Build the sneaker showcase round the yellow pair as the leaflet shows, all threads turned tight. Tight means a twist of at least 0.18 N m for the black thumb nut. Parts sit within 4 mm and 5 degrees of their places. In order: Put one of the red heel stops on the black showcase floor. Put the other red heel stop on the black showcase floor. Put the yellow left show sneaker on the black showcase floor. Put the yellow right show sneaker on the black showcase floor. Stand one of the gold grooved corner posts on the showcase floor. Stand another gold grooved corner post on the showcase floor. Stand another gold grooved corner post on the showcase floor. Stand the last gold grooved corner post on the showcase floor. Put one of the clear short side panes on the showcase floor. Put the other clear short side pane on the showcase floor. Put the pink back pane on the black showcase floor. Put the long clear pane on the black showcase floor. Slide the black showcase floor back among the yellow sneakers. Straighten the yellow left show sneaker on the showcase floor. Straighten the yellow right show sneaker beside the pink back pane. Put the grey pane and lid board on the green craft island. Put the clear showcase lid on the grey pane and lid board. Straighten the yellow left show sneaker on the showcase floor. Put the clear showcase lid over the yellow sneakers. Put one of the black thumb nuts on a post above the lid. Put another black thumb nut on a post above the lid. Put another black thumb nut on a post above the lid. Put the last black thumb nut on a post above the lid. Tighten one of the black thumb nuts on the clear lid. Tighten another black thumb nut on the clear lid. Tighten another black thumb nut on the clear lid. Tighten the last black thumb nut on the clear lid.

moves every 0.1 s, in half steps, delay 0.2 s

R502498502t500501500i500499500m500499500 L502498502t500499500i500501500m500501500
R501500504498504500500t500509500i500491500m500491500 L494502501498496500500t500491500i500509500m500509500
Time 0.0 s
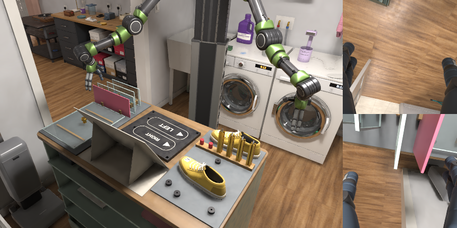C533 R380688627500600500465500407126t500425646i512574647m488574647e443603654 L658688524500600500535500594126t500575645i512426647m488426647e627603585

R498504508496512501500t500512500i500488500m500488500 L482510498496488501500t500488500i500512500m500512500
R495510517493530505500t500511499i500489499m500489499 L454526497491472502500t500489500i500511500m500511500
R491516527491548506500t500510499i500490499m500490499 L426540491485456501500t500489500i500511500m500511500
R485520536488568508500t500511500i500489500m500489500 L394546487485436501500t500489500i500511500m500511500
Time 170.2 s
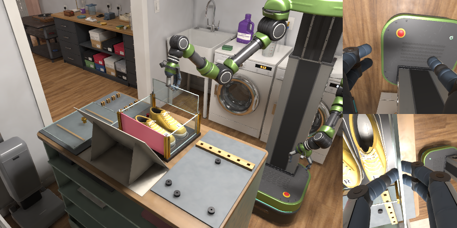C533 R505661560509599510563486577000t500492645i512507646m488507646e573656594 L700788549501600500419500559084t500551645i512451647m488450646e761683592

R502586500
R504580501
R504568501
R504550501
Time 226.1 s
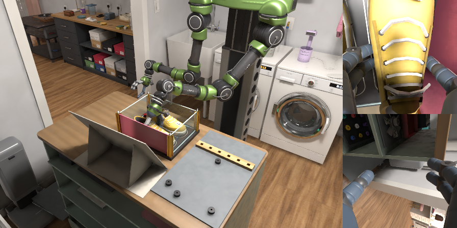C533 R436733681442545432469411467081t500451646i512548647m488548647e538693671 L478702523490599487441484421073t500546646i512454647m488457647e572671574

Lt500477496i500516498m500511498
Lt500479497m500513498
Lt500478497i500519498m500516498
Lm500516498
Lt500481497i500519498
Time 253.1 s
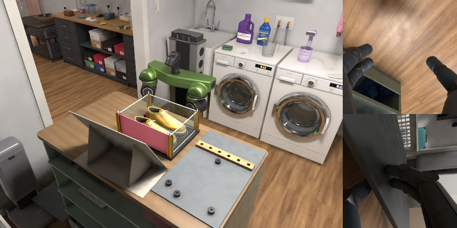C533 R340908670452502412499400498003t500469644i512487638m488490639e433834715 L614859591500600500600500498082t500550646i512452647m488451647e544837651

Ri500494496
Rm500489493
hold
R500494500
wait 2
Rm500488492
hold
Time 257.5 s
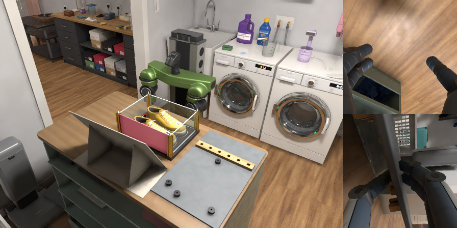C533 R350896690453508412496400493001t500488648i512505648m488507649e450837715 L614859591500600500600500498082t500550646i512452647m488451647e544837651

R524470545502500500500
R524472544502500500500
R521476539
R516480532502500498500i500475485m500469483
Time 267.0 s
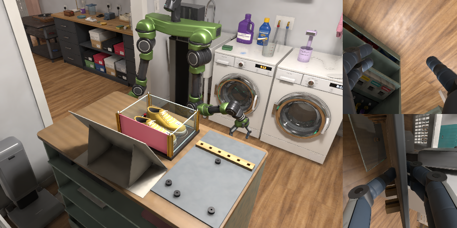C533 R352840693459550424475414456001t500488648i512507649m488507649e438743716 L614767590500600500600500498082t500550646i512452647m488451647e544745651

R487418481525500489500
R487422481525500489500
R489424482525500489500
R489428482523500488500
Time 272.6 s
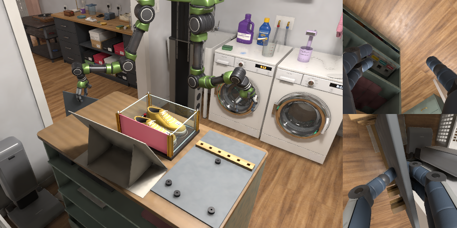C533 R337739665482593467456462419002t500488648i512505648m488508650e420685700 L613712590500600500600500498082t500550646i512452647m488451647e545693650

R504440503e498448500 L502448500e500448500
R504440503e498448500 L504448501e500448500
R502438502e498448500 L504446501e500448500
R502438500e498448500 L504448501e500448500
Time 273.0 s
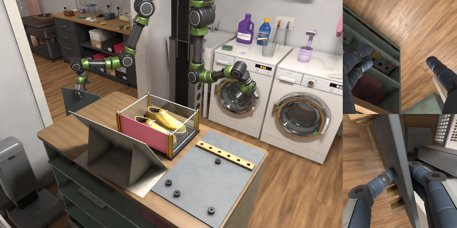C533 R337730665482593467456462419002t500488648i512505648m488508650e420675700 L613702590500600500600500498082t500550646i512452647m488451647e545684650

R502438500t500531484m500472485e498448500 L504448501e500448500
R504440501e498448500 L504450503e500448500
R504440503e498448500 L504448503e500448500
R504440503e498448500 L502448502e500448500
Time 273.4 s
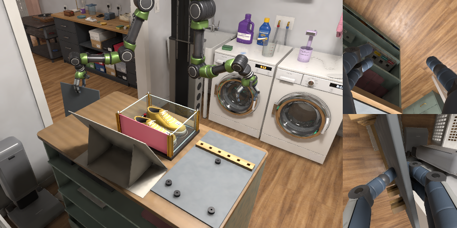C533 R337721665482593467456462419002t500488648i512505648m488508650e420666700 L613694590500600500600500498082t500550646i512452647m488451647e545674650

R504440503e498448500 L502448500e500448500
R504440503e498448500 L502450500e500448500
R504440503e498448500 L504450501e500448500
R504440503e498448500 L504450501e500448500
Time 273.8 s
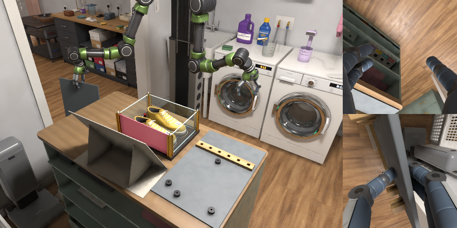C533 R337711665482593467456462419002t500488648i512505648m488508650e420657700 L613684590500600500600500498082t500550646i512452647m488451647e545665650

R504440501e498448500 L504450501e500448500
R504444501e498448500 L504452501e500448502
R504450501e498448500 L504458501e497448504
R504456503e498454500 L504466503e497454504
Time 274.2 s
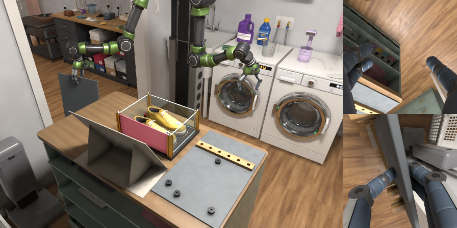C533 R337702665482593467456462419002t500488648i512505648m488508650e420647700 L613675590500600500600500498082t500550646i512452647m488451647e545656650

R504464503e498466500 L504476503e497466504
R504472503e498480500 L504484503e500480502
L504490501
hold
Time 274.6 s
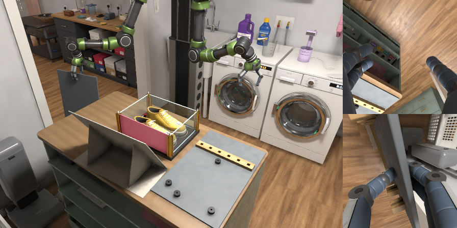C533 R337696665482593467456462419002t500488648i512505648m488508650e420639700 L613669591500600500600500498082t500550646i512452647m488451647e544647651

hold
hold
hold
R502492502 L504496501
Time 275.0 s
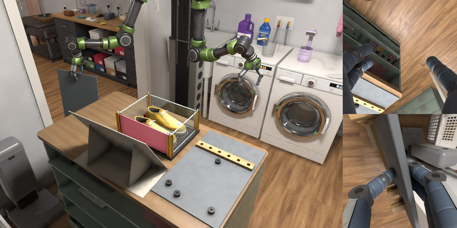C533 R337695665482593467456462419002t500488648i512505648m488508650e421638700 L613668590500600500600500498082t500550646i512452647m488451647e544646651

Re496486499 L504488501e500488500
Re496474499 L502476500e498476500
Re498464500 L502468502e500464502
Re498460500 L504462503e500460502
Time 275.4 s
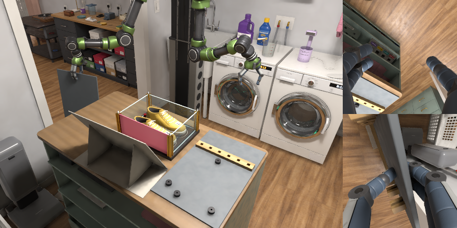C533 R337695665482592467456462419002t500488648i512505648m488508650e420638700 L613667590500600500600500498082t500550646i512452647m488451647e544646651

Re498458500 L504460503e500458500
Re496458499 L504460501e500460500
Re496464499 L504466501e500466500
R504490501 L504474501e500474500
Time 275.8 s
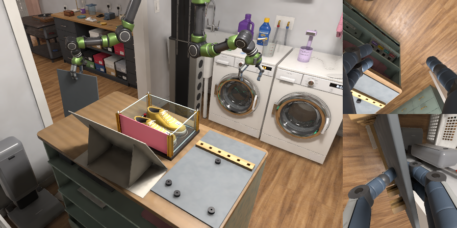C533 R337695665482593467456462419002t500488648i512505648m488508650e420631700 L613661591500600500600500498082t500550646i512452647m488451647e544639651

hold
Rm500471484
hold
hold
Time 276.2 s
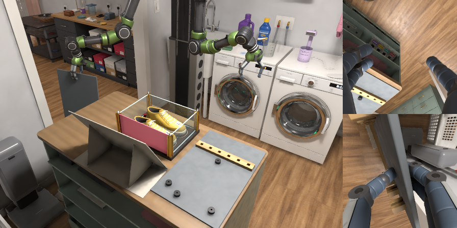C533 R337695665482592467456462419002t500488648i512505648m488508650e420625699 L613656590500600500600500498082t500550646i512452647m488451647e544634651

R504490503
R503490505498502500500 B500500501
B499500502
R501490506 B498499503
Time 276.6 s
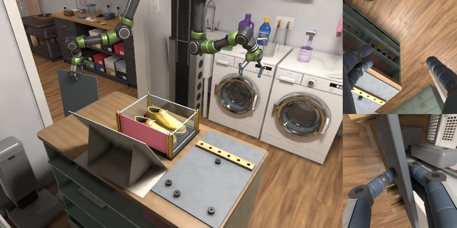C533 R337695665482592467456462419002t500488648i512505648m488508650e420625699 L613656590500600500600500498082t500550646i512452647m488451647e544634651

R502490509500502502500 B498498504
R502490511 B498498505
R500492512498504502500 B497497506
R498492512 B496497508
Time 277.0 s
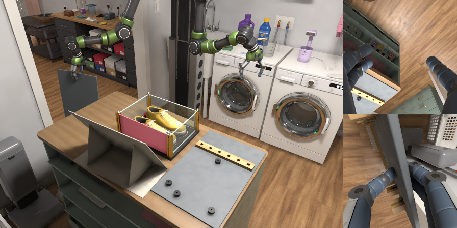C533 R337695665482593467456462419002t500488648i512505648m488508650e420625700 L614656592500600500600500499082t500550646i512452647m488451647e545634652

R499490514498504500500 B495497509
R499490516500504500500 B495496510
R499490516500506502500 B495495510
R496490518498506502500 B495495511
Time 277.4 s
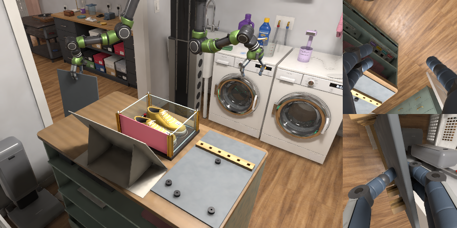C533 R337695665482593467456462419002t500488648i512505648m488508650e420625700 L617656597500600500600500501082t500550646i512452647m488451647e546634655

R496492520498506502500 B494495513
R498492522498506500500 B493495514
R497492524500508500500 B492495515
R497490526500508502500 B492494515
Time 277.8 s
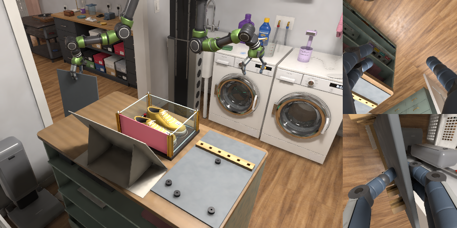C533 R337695665482592467456462419002t500488648i512505648m488508650e419626701 L620656604500600500600500505082t500550646i512452647m488451647e547634659

R497490526498508502500 B492493516
R495492525498508502500 B492493517
R495492527498508500500 B491493518
R494492529500510502500 B491492519
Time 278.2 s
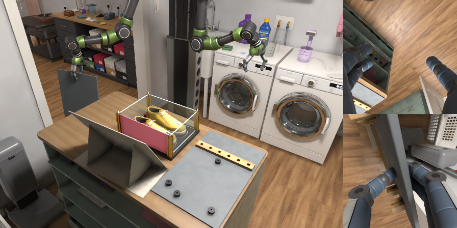C533 R337695665482592467456462419002t500488648i512505648m488508650e419626702 L624656614500600500600500510082t500550646i512452647m488451647e548634665

R496490532500510502500 B491492520
R496492532498510502500 B490492520
R494492531498510500500 B489492521
R493490533498510500500 B489491521
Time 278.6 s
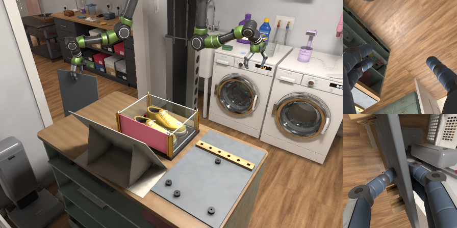C533 R337695664482593467456462419002t500488648i512505648m488508650e418626703 L628655626500600500599500516082t500550646i512452647m488451647e550634672

R493490533500510502500 B490491522
R493492535500512502500 B489491523
R491492535500512502500 B489491523
R493490535498512500500 B489491523
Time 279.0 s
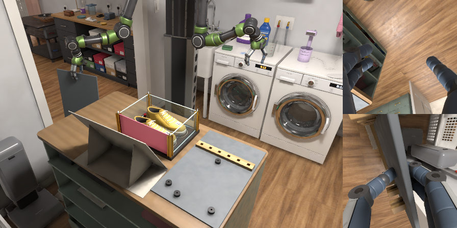C533 R337695665482592467456462419002t500488648i512505648m488508650e417626705 L632656638500600500598500521082t500550646i512452647m488451647e551634680

R493490537498512500500 B489490524
R493492537498512502500 B488490524
R493492537498512502500 B488490524
R492492539498512502500 B488490525
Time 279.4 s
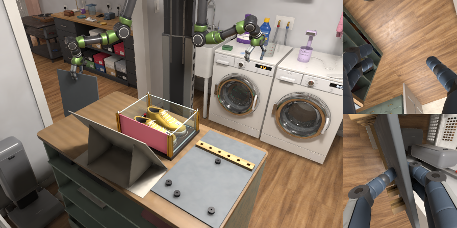C533 R337695664482593467456462419002t500488648i512505648m488508650e416627706 L636656655500600500596500529082t500550646i512452647m488451647e551634689

R493490537500512500500 B488490525
R491492537500512500500 B487490525
R491492537500512502500 B488490525
R492492539498512502500 B488490525
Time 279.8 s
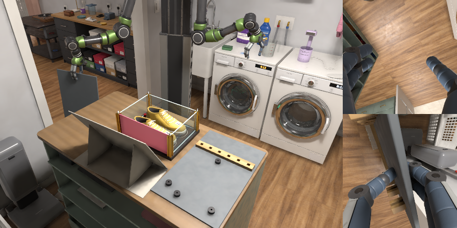C533 R337695664482593467456462419002t500488648i512505648m488508650e416627708 L638655671500600500593500536082t500550646i512452647m488451647e551634699

R492492539498512502500 B488490525
R492490539498512502500 B488490525
R492490539500512502500 L504500503 B488490525
R493490537500512500500 B488490524
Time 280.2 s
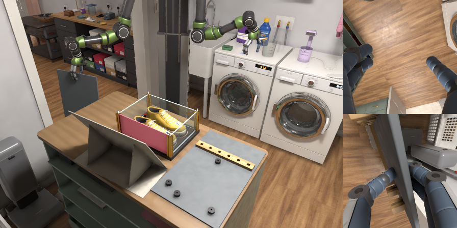C533 R337695664482592466456462419002t500488648i512505648m488508650e415628710 L639656688500600500590500543082t500550646i512452647m488451647e550634709

R493492537500512500500i500465474m500471483 B488490524
R493492537498512500500 B488491524
R493492537498512502500 B488491524
R493492537498512502500 B489491523
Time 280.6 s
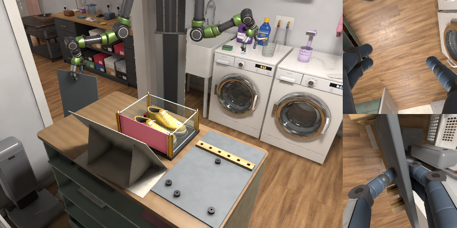C533 R337695664482593467456462418002t500488648i512505648m488508650e414628711 L639655704500600500587500550082t500550646i512452647m488451647e549634719

R493490535500510502500 B489491522
R491492533500510502500 B489491522
R491492533498510502500 B490491522
R493492533498510502500 B490491521
